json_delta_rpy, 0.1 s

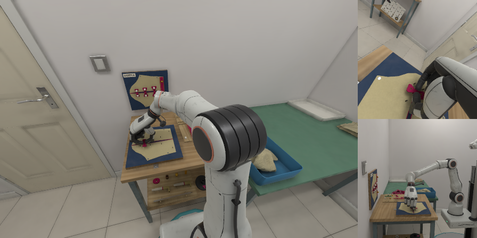R 535 222 23, 2 0 -100, 4 100 0, 0, tips 24 48 154, 26 77 156, 9 63 96, -14 58 86, -30 57 77. Base. Head -14 37. Camera 26 136 553, 78 -19 -60, -24 -97 0

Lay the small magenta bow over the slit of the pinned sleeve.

{"arm": {"position": {"x": 2.1, "y": 4.6, "z": 4.0}, "rotation": {"roll": 0.1, "pitch": -0.7, "yaw": -0.7}, "thumb": {"thumb_x": 0.8, "thumb_y": 1.7, "thumb_z": 0.0}, "index": {"index_x": 0.7, "index_y": -1.4, "index_z": 0.6}}}
